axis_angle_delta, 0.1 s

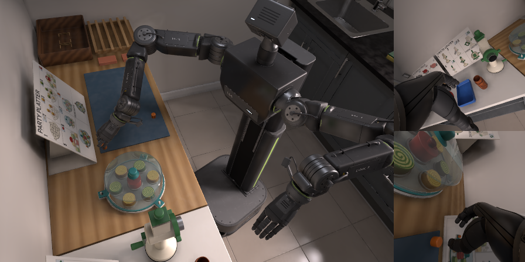R 612 -264 87, 22 -41 -88, 89 47 0, 32, tips 13 17 104, 20 62 105, 5 62 105, -8 34 56, -18 33 50. L 418 401 311, 0 0 -100, -100 0 0, 81, tips 13 10 103, 18 -89 104, 3 -90 105, -11 -90 102, -24 -88 86. Base. Camera 805 475 1062, -43 -45 -78, -78 62 8

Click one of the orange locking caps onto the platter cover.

right position: 0.1 -2.9 -2.2; rotation: -0.56 -0.26 0.79 5.7; gripper: 3.2; thumb: 0.0 0.0 0.0; middle: 0.0 -0.1 0.0; ring: 0.0 0.0 0.0; little: 0.0 0.0 0.0
left position: 0.0 0.0 0.0; rotation: 0.95 -0.30 0.07 0.1
base: 0.0 0.0 0.0
